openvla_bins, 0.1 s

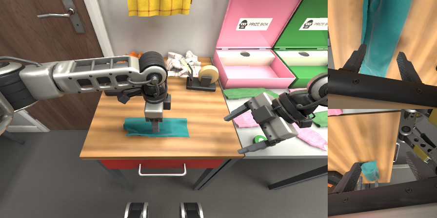R 206 70 415, -53 52 67, 15 83 -53, 90. L -24 38 494, 1 62 79, 4 -79 62, 62. Base. Head 0 52. Camera 1248, 0 -62 -79

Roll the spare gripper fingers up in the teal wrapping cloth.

128 128 128 128 128 128 209 128 130 131 128 128 128 144 128 128 128 128 128
